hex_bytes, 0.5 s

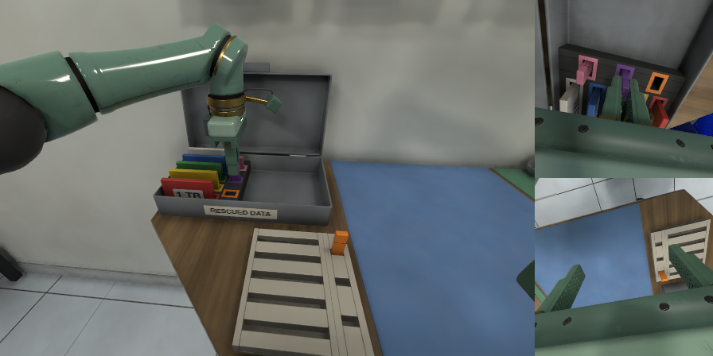R 179 86 43, 0 100 0, -100 0 10, 110. L -72 251 407, 1 100 0, -8 0 -100, 8. Base. Head 6 34. Camera 317, 0 56 83, 100 0 0

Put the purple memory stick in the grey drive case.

8008008008008008000008017FC899800800800FFF800800800800800
